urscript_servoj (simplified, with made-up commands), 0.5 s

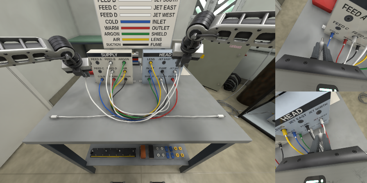R joints 116 40 -108 93 -103 74 -113, 587 -221 204, 56 -14 -82, -22 -97 1, 13. L joints 112 50 -113 96 -108 65 -116, 584 293 142, 56 14 -82, 23 -97 0, 13. Torso joints 342. Base. Head 0 40. Camera 125 0 405, 76 0 -64, 0 -100 0
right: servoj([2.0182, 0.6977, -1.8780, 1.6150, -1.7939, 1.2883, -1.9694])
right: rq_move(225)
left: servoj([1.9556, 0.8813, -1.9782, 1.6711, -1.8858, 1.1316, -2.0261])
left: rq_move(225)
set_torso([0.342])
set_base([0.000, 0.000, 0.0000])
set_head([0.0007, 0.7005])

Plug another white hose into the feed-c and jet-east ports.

right: servoj([1.8947, 0.5327, -1.8388, 1.3463, -1.7349, 1.1218, -2.2638])
right: rq_move(255)
left: servoj([1.8402, 0.7303, -1.9493, 1.4107, -1.7744, 0.9426, -2.3354])
left: rq_move(254)
set_base([0.000, 0.000, 0.0001])
